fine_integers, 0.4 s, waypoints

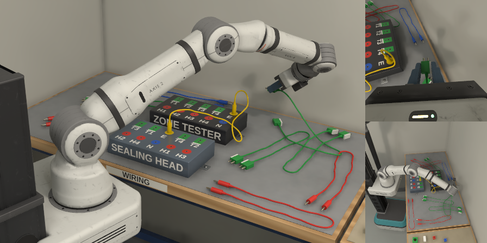R 771 -42 127, 11 75 -65, 99 -4 13, 24. Base. Camera -632 -1001 805, 65 63 -43, 70 -71 2
77087,-4231,12663,-17390,-17684,-9251,2365,0,0,0

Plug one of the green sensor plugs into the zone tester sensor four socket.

73575,-1200,17416,-15717,-20242,-8510,17,17,0,0
